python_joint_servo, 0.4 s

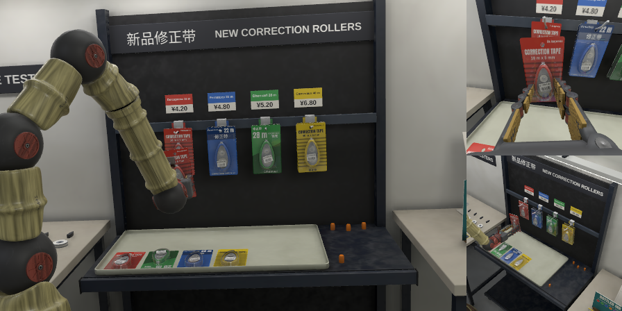R joints 29 2 36 115 135 62 12, 658 -153 205, 98 16 -12, 18 -98 12, 46. Torso joints 40. Base. Camera -862 -551 566, 97 15 -18, 14 -99 -5
arm.servo_j([0.511, 0.029, 0.628, 2.000, 2.364, 1.088, 0.217])
arm.gripper.move(0.046)
torso.move(0.040)
base.move(0.000, 0.000, 0.000)

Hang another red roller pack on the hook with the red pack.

arm.servo_j([0.403, 0.000, 0.615, 2.011, 2.567, 1.032, 0.272])
arm.gripper.move(0.044)
